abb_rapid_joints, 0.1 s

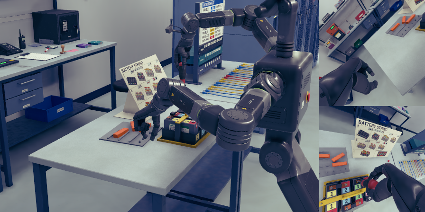R joints 129 38 -121 91 101 -84 87, 497 -227 310, -23 21 -95, 71 -63 -31, 24, tips 15 28 124, 23 66 124, 5 68 125, -10 41 57, -21 40 52. L joints 134 96 -127 128 75 -65 26, 366 371 201, 0 0 -100, -99 17 0, 6, tips 16 -32 124, 16 -62 126, 6 -43 74, -10 -40 66, -22 -39 59. Torso joints 374. Base. Camera -306 1658 792, 42 -85 -31, -90 -44 0
T_ROB_R: MoveAbsJ [129.5,37.7,-120.7,90.9,100.9,-84.4,86.8], vmax, fine, tool0;
T_ROB_R: g_MoveTo 23.8;
T_ROB_R: Set_thumb [15.4,28.5,123.7];
T_ROB_R: Set_index [23.0,66.1,124.4];
T_ROB_R: Set_middle [5.0,68.4,125.2];
T_ROB_R: Set_ring [-9.5,41.0,57.1];
T_ROB_R: Set_little [-21.4,40.4,52.3];
T_ROB_L: MoveAbsJ [134.2,96.3,-126.8,128.1,75.5,-64.6,26.2], vmax, fine, tool0;
T_ROB_L: g_MoveTo 6.0;
T_ROB_L: Set_thumb [15.5,-31.9,124.0];
T_ROB_L: Set_index [15.9,-62.5,125.7];
T_ROB_L: Set_middle [6.2,-43.3,73.9];
T_ROB_L: Set_ring [-9.8,-40.4,65.6];
T_ROB_L: Set_little [-21.6,-39.3,59.5];
Set_torso [374.2];
Set_base [0.0,0.0,0.0];

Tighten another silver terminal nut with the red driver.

T_ROB_R: MoveAbsJ [129.9,33.6,-123.1,87.6,105.2,-91.4,113.5], vmax, fine, tool0;
T_ROB_R: g_MoveTo 9.0;
T_ROB_R: Set_thumb [17.4,59.4,110.7];
T_ROB_R: Set_index [21.3,50.6,119.4];
T_ROB_R: Set_middle [5.0,50.0,117.3];
T_ROB_R: Set_ring [-10.5,41.9,56.2];
T_ROB_R: Set_little [-21.2,40.8,51.8];
T_ROB_L: g_MoveTo 6.2;
T_ROB_L: Set_thumb [15.4,-31.7,124.0];
T_ROB_L: Set_index [15.8,-62.4,125.7];
T_ROB_L: Set_middle [6.1,-43.3,74.0];
T_ROB_L: Set_little [-21.1,-39.4,58.8];
Set_base [0.1,0.1,0.0];
